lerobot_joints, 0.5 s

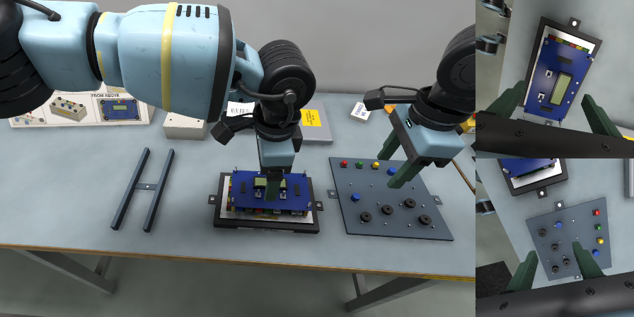R joints 125 53 -94 110 95 -91 -31, 483 -260 947, 0 0 -100, 100 -4 0, 56. L joints 131 7 -104 90 -77 77 -3, 472 -33 921, 1 0 -100, 99 11 1, 90. Torso joints 392. Base. Head 4 50. Camera 196 5 1291, 64 5 -76, 7 -100 0
{"right_j1.pos": 125.3, "right_j2.pos": 53.0, "right_j3.pos": -93.7, "right_j4.pos": 109.7, "right_j5.pos": 95.0, "right_j6.pos": -90.6, "right_j7.pos": -30.9, "right_grip.pos": 51, "left_j1.pos": 130.8, "left_j2.pos": 6.5, "left_j3.pos": -104.3, "left_j4.pos": 90.3, "left_j5.pos": -77.3, "left_j6.pos": 77.1, "left_j7.pos": -2.8, "left_grip.pos": 82, "t1.pos": 392.0, "forward.pos": 0.0, "left.pos": 0.0, "turn_left.pos": 0.0, "pan.pos": 4.0, "tilt.pos": 49.9}

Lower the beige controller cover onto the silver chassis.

{"right_j1.pos": 123.9, "right_j2.pos": 38.1, "right_j3.pos": -91.6, "right_j4.pos": 101.5, "right_j5.pos": 94.9, "right_j6.pos": -91.2, "right_j7.pos": -45.0, "right_grip.pos": 51, "left_j1.pos": 135.1, "left_j2.pos": 17.5, "left_j3.pos": -104.9, "left_j4.pos": 103.6, "left_j5.pos": -76.2, "left_j6.pos": 76.6, "left_j7.pos": 19.1, "left_grip.pos": 65, "t1.pos": 391.2, "forward.pos": 0.0, "left.pos": 0.2, "turn_left.pos": 0.0, "pan.pos": 4.0, "tilt.pos": 49.9}
